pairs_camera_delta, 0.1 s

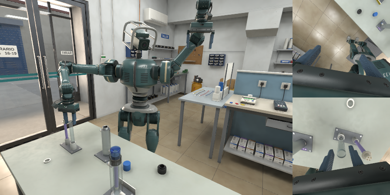R -466 152 928, -3 96 27, -99 -7 15, 42. L 293 -284 842, -2 96 26, -99 -6 15, 110. Base. Camera 593, 2 -96 -26

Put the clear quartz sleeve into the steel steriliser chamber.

R: position x=+0 y=+0 z=+0 grip=-25 | L: position x=+0 y=+0 z=+0 | base forward=+0 left=+0 turn_left=+0.0
